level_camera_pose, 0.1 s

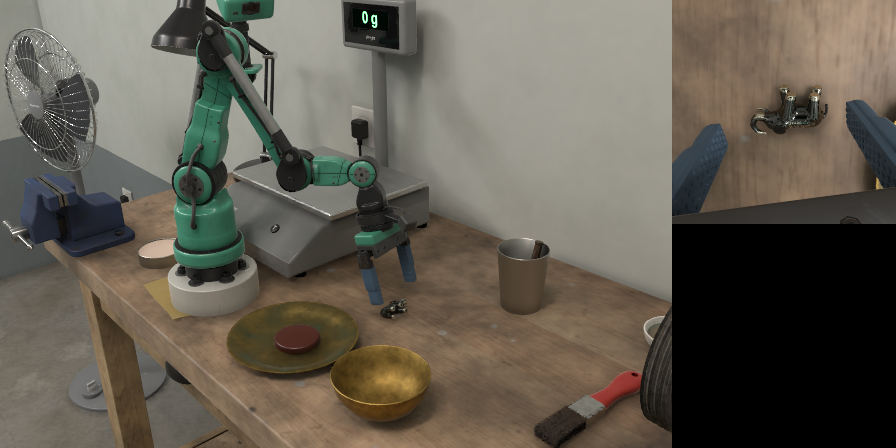R 58 525 969, 20 97 -16, -64 0 -77, 76. Camera 571, -2 40 92, 100 5 0
R514631492520597484436500423076

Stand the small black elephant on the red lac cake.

hold
